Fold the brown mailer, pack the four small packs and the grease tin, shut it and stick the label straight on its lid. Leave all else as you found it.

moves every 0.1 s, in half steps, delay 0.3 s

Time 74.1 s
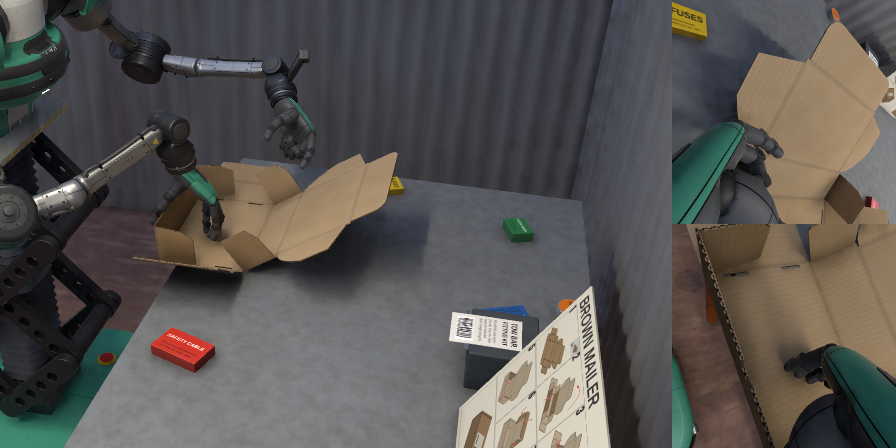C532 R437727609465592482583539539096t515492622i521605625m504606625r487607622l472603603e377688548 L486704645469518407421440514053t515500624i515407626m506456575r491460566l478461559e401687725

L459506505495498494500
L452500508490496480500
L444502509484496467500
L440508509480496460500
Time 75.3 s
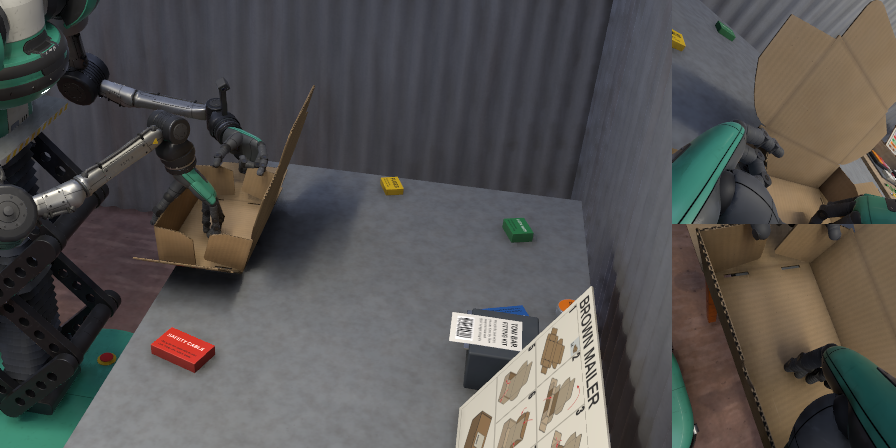C532 R436727609465592483583539539096t515492622i521605625m504607625r487607622l472603603e377688548 L461715648483511402402494516053t515500624i516406626m507456574r491460566l478461559e365700720

hold
hold
Lt496501500i496497499
Lt495501500i495496499
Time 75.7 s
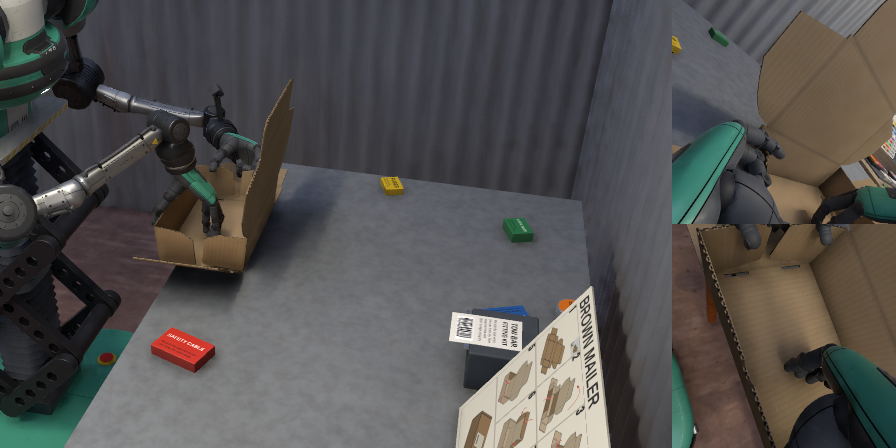C532 R436727609465592482583539539096t515492622i521605625m504607625r487607622l472603603e377688548 L460717648483510402401499517051t518499624i517409626m507456574r491460566l478461559e363701717

Rm501504501
Lt495500500
Lt494500500i495497499
hold
Rm501504500 L504514499t495501499
L504516499t498500500i499501500
Lm500500499r500500499l501500499
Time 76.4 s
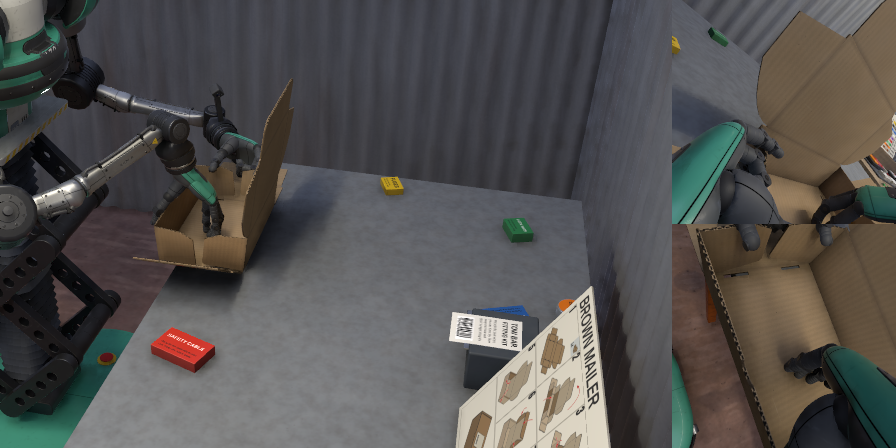C532 R436727609465592483583539539096t515492622i521605625m504607626r487607622l472603603e377688548 L459717648483510402401499517053t516500625i515407626m507456574r491460566l478461559e363701717

Rt499500501 Lt498500500i499500500
hold
L502514499
Rt500502500
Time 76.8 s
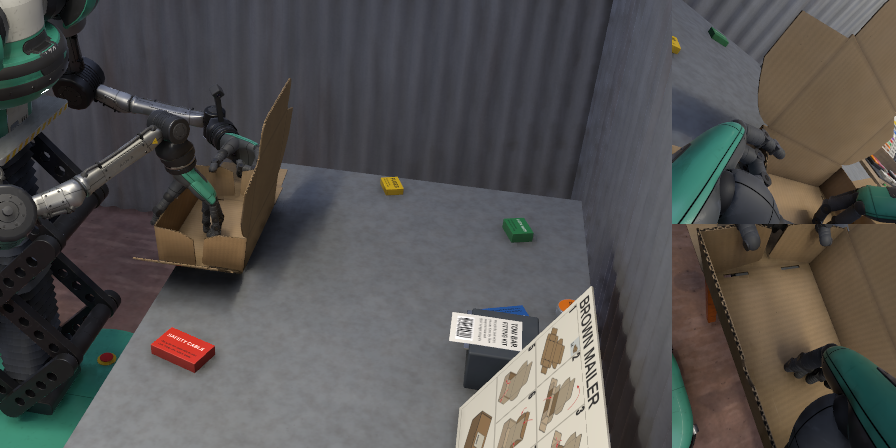C532 R436727609465592483583539539096t515492622i521605625m504607626r487607622l472603603e377688548 L460717648483511402401499517052t518500625i517409626m507456574r491460565l479461559e363701717

Rm501503500
hold
hold
hold
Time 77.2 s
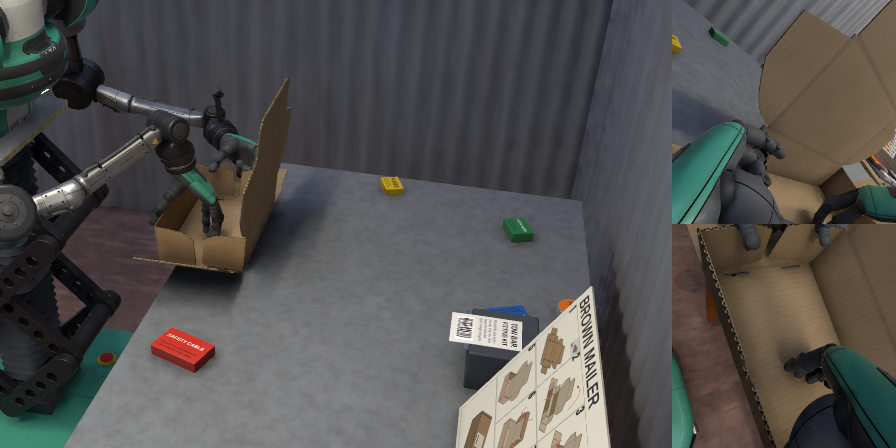C532 R436727609465592482583539539096t515491622i521605625m504607625r487607622l472603603e377688548 L460717648483511402401499517052t519500625i517409626m507456573r491460565l479461558e363701717

L502514499
hold
L502516499
hold
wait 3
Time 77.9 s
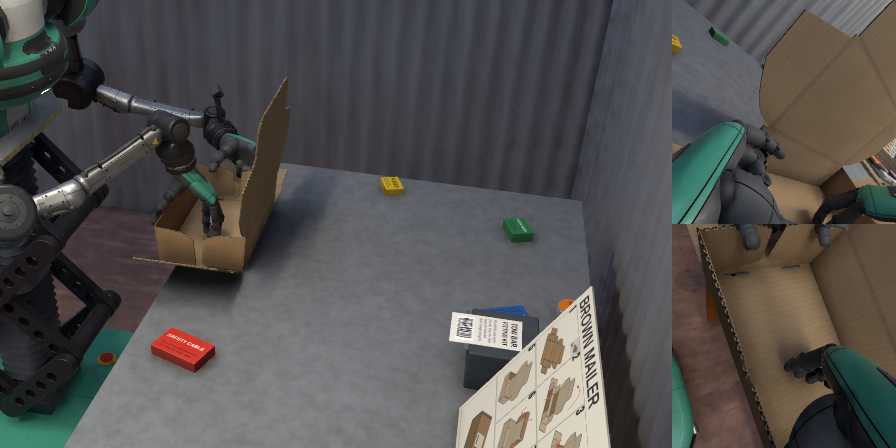C532 R436727609465592482583539539096t515491622i521605625m504607625r487607622l472603603e377688548 L460718648483511402401499517052t520500625i518409626m507456573r491460565l479461558e363701717

hold
Rm500502499
hold
Rm500502500
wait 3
Rm501501501 L503516498
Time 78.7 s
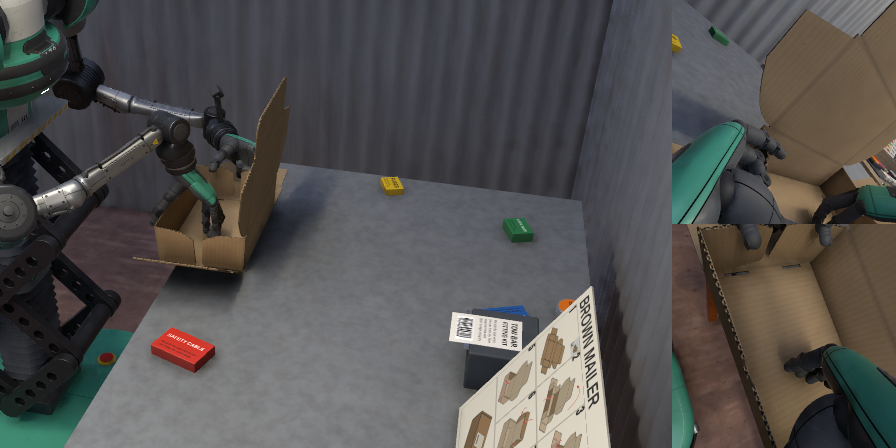C532 R436727609465592482583540539096t515491622i521605625m504607624r487607622l472603603e377688548 L460718648483511402401499517051t520500625i518410626m507456573r491460565l479461558e363701717

hold
Rm501501502
hold
hold
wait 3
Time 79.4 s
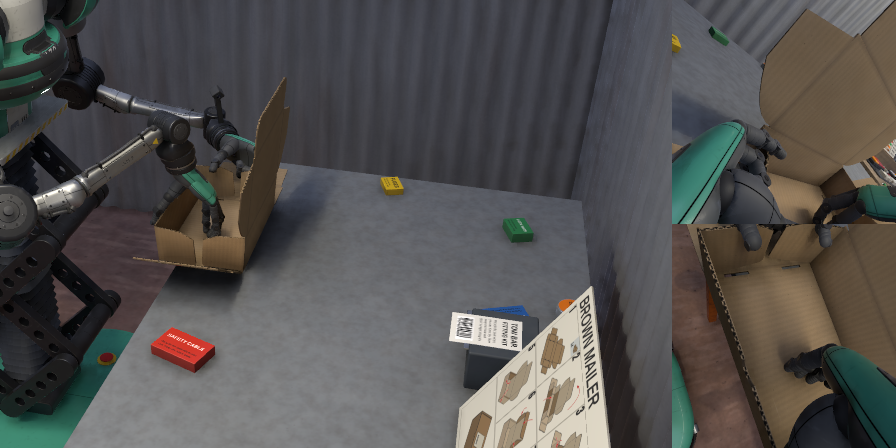C532 R437727609465592482583539539096t515491622i521605625m504607625r487607622l472603603e377688548 L460718647483511402401499517051t521500625i518410627m507456573r491460565l479461558e363701717

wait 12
Rm500501500
hold
hold
hold
Rt500501500
hold
Rm501500501
hold
hold
hold
Rm501500502
hold
hold
hold
hold
hold
hold
hold
Rm500501500
hold
hold
hold
hold
hold
hold
hold
hold
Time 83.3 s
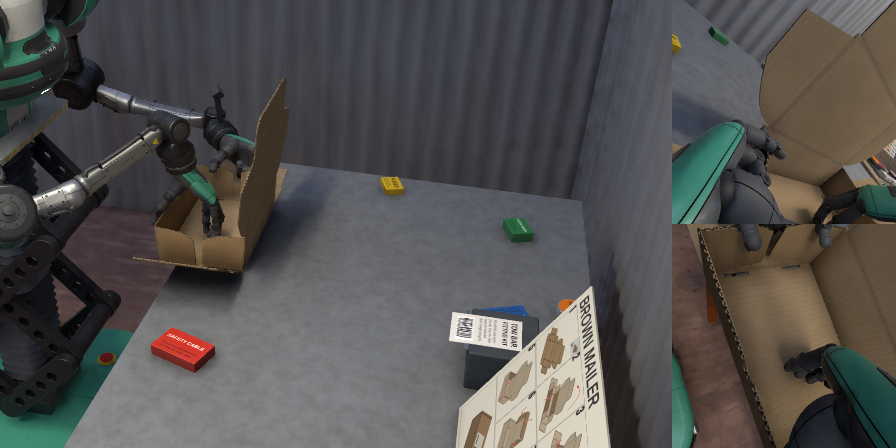C532 R437727609465592482583539540096t516492622i521605625m504606625r487607622l472603603e377688548 L460718647483511402401499517051t521500625i518410627m507456573r491460565l479461558e363701717

hold
Rm501500501
hold
hold
hold
hold
hold
hold
hold
hold
Rm500500502
hold
hold
hold
hold
Rm501500500
hold
hold
hold
hold
Rm500500501
hold
hold
hold
hold
hold
Rm501500501
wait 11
Rm500500502
hold
hold
Rt500500501
hold
Rt500501500m501501500
hold
hold
hold
hold
hold
